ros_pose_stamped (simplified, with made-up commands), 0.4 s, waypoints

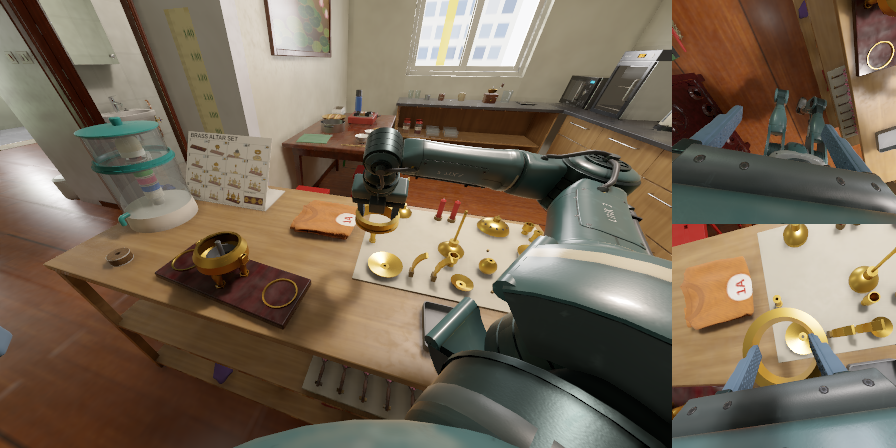R 411 -418 213, 29 -37 -88, -78 -63 1, 66. L 315 160 360, 0 0 -100, 0 -100 0, 110. Base. Head -37 36. Camera 100 -53 521, 65 -49 -59, -60 -80 0
right_pose: {position: {x: 0.4115, y: -0.4181, z: 0.2134}, orientation: {x: 0.875, y: -0.418, z: 0.217, w: 0.107}}
right_gripper: {position: 0.0663}
left_pose: {position: {x: 0.3145, y: 0.1596, z: 0.3595}, orientation: {x: -1.000, y: -0.001, z: 0.000, w: 0.000}}
left_gripper: {position: 0.1100}
base: {forward: 0.0000, left: 0.0000, turn_left: 0.000}
head: {pan: -0.646, tilt: 0.629}

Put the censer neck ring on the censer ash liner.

right_pose: {position: {x: 0.4614, y: -0.3161, z: 0.2108}, orientation: {x: 0.877, y: -0.414, z: 0.217, w: 0.106}}
right_gripper: {position: 0.0761}
left_pose: {position: {x: 0.3142, y: 0.1597, z: 0.3597}, orientation: {x: -1.000, y: -0.001, z: 0.000, w: 0.000}}
base: {forward: 0.0000, left: 0.0001, turn_left: 0.000}
head: {pan: -0.644, tilt: 0.629}
